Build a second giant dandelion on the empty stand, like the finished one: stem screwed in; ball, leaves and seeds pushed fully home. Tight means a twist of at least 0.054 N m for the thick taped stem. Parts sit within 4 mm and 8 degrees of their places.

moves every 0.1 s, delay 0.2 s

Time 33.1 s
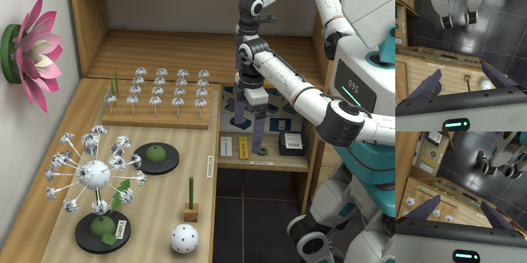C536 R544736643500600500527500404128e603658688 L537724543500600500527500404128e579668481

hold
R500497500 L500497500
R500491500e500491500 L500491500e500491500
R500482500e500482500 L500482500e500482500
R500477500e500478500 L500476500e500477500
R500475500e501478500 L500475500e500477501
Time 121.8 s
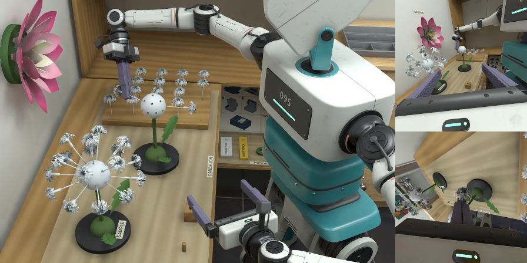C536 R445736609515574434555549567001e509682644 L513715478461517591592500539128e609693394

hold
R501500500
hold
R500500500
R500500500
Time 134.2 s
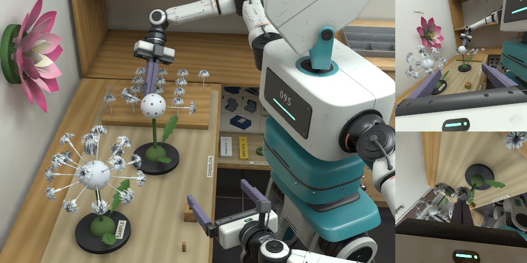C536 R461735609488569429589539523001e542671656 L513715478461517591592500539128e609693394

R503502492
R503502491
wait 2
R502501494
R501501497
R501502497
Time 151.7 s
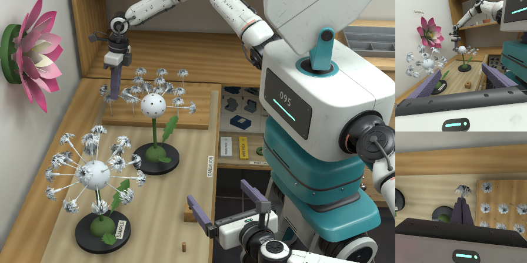C536 R431746623490599487520515597001e507647635 L513715478461517591592500539128e610693394

R509479445493489486500
R512484460494491490500
R513491476496495494500
R513497489498498497500
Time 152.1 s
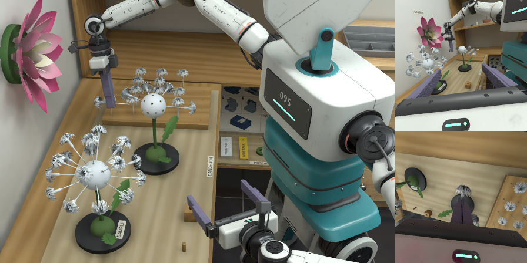C536 R433738598515596477507522597001e494647622 L513715477461517591592500539128e609693394

R512500496
R511502500
R509501500
R506500500
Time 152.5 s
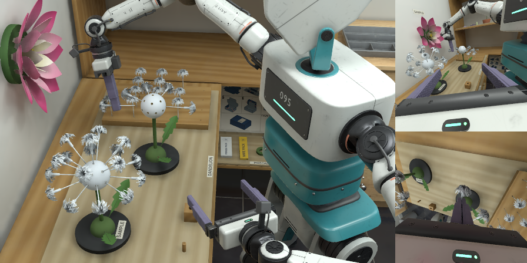C536 R439736594519595475505524597001e495646621 L513715478462517591592500539128e609693394

hold
hold
hold
R503500500
R506500500
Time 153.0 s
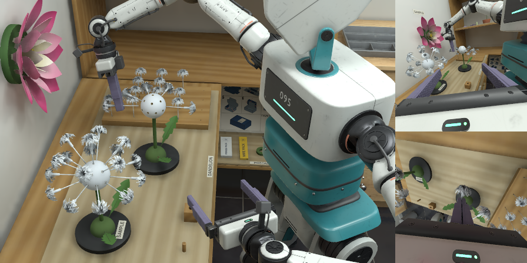C536 R441736594519595475505524597001e497645623 L513715478461517591592500539128e609693394

R507499500
R506499500
R507500500
R509501500500500499500
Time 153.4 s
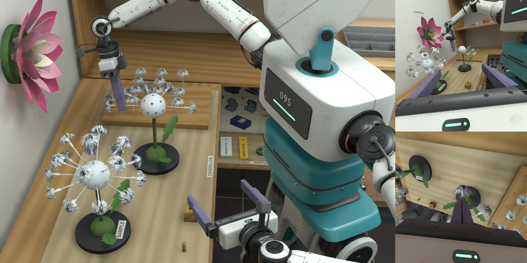C536 R443736594519595475505524597001e498644624 L513715478462517591592500539128e609693394

R510500500
R510498499
R506500500
R502502500
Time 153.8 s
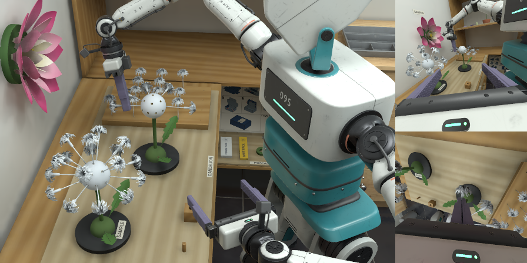C536 R446736594519595475505524597001e501643626 L513715478462517591592500539128e609693394

R500501500
R499501500
R498500500
hold
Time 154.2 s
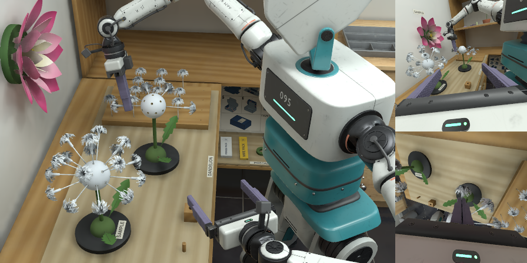C536 R447736593519595475505524597001e501643627 L513715477461517591592500539128e609693394

hold
R499500500500500500513
hold
hold
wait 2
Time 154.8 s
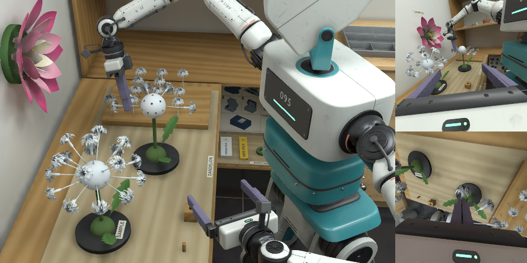C536 R447736593520595475505524597009e501643627 L513715478461517591592500539128e609693394

hold
R498493502
R496485504
R493477504499499501500
R489474501496497501500
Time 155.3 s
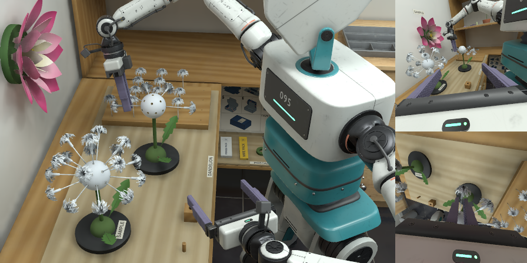C536 R447735594520595475505524597014e501643627 L513715478461517591592500539128e609693394

R477479487489493502500
R468486473480488505500
R471493469474486509500
R482495473471486513503
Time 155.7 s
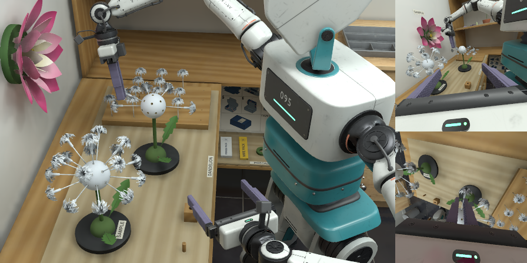C536 R441725592519593469500532595014e499643625 L513715478461517591592500539128e609693394

R497490484470489518500
R508485496471493521500
R516484506477496520500
R519486512483498516500
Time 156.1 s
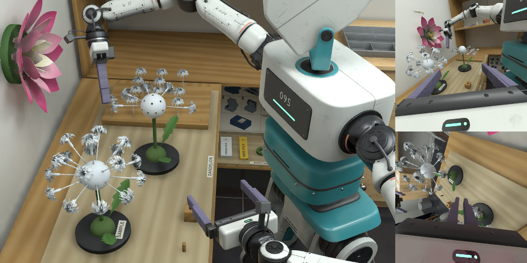C536 R433722582513576437473564572014e498655630 L512715477461517591592500539128e610693394

R520488512486499514500
R521490513488501514500e538585517
R521492517490502513503
R526493527491504515500
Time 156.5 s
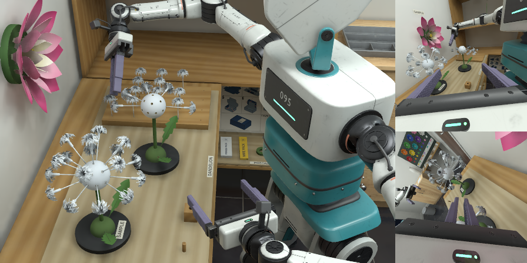C536 R440715586497557418451571551017e517678648 L513715477462517591592500539128e609693394

R533494534490506518500
R538498541491508519500
R539502544493510519500
R538507543495511518500
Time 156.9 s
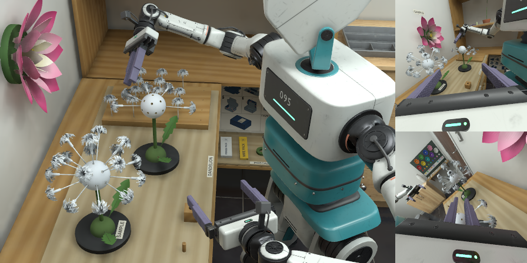C536 R451711597479541411437564544020e536710647 L513715477462517591592500539128e609693394

R537512543498511517503
R536518543500511516500
R534523542501512515500
R532530540503513514500
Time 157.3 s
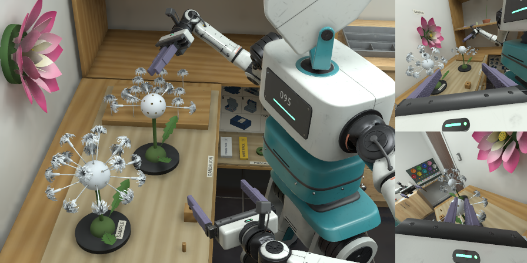C536 R466713613457527414430550551020e558728637 L513715478462517591592500539128e609693394

R530536538504514512500e531513475
R528540535506514511500e529509476
R525545532507514510500
R521550527508514508500
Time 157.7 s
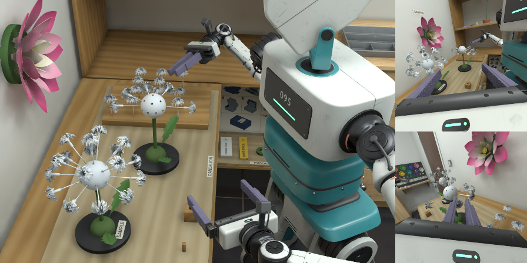C536 R482727634433516428434530568023e572736625 L513715478462517591592500539128e609693394

R517554523509514506500
R511556518509513505500
R505557512509513504500
R498550506508511502500
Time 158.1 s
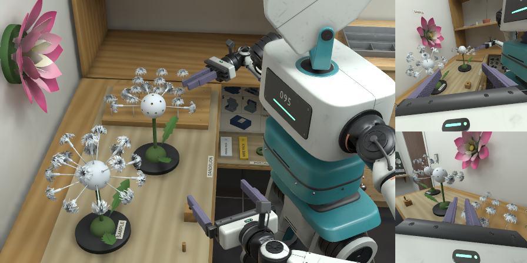C536 R492748646417514446448513584023e579741614 L513715478461517591592500539128e609693394

R493537500506507501500
R485523495504504500500e489509489
R477512492
R475505491
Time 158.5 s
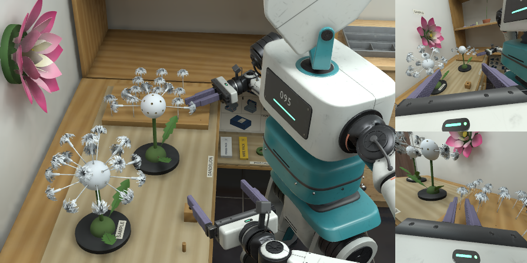C536 R492770649409514461461501592023e578745606 L513715477461517591592500539128e609693394

R480502492
R488501495
hold
R499500499
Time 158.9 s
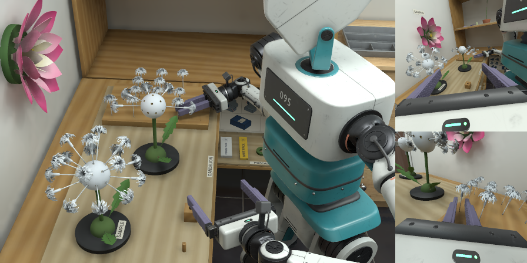C536 R483773645408515463462500593023e573748603 L513715478461517591592500539128e609693394

hold
R500500500500500500477
hold
hold
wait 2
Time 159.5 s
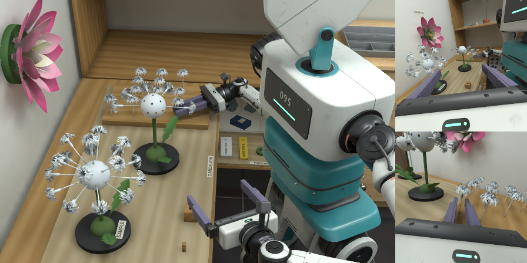C536 R481773645408515463462500593023e573748602 L513715478461517591592500539128e609693394

hold
hold
hold
R500493500
R500484500
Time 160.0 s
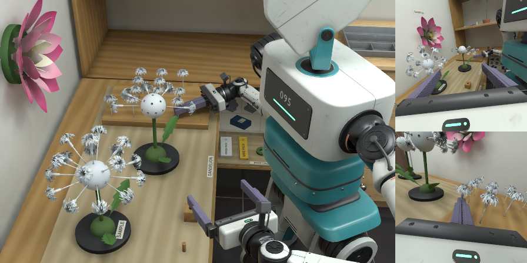C536 R481773645408515463462500593001e573748602 L513715478461517591592500539128e609693394

R500474500
R498467501500499500500e504498503
R489460501500495498500e498495516
R479454501500491496500e491490532
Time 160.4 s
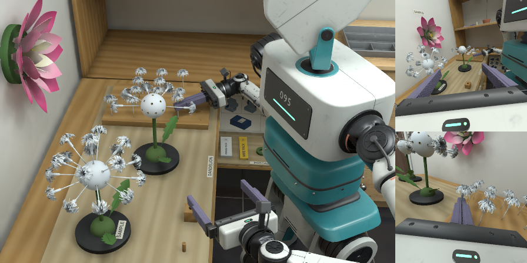C536 R481769645409516463462500593001e575747602 L513715478461517591592500539128e609693394

R471453499501488493500e483485544
R466456496502486491500
R462459491503486488500
R461462486503486485500
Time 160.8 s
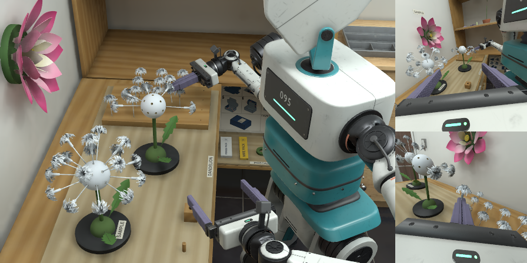C536 R473748645415522452452502587001e571743615 L513715478461517591592500539128e609693394

R462464482505487483500
R463467477507487481500
R463471471509489479500
R465475466510491478500
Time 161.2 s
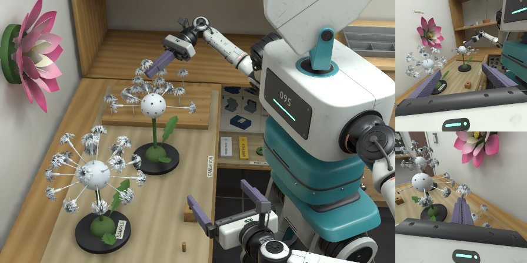C536 R456731639434542437435511575001e556728637 L513715478461517591592500539128e609693394

R470481462513493477500
R474487459515494477500
R479493458516496478500
R484498458518499480500
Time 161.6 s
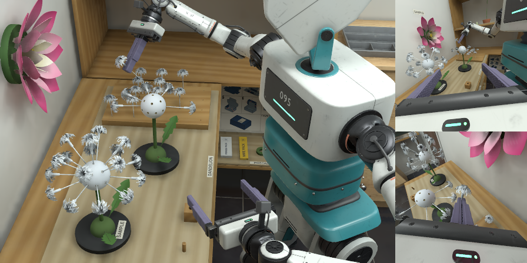C536 R441720625463569438430523568001e533703650 L513715478461517591592500539128e610693394

R488503456520500481500
R493508451522501482500
R498514447523502484500
R503518446523502487500
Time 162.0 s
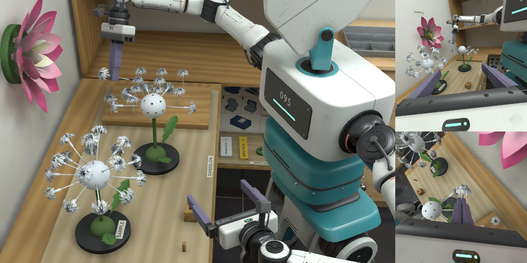C536 R434719609489589456435527571001e512669645 L513715478461517591592500539128e609693394

R508521450522502491500e464475446
R514524457520502494500
R516525471515502496500
R516522488508501498500
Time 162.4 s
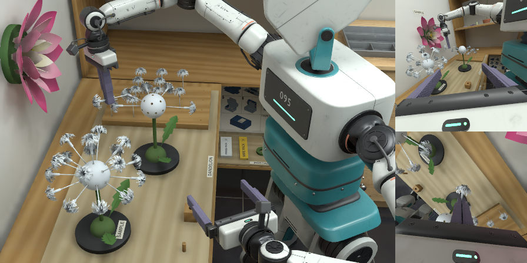C536 R435726584512599494443511581001e493650622 L513715477461517591592500539128e609693394

R514516500
R510508504
R508503505
R507501504
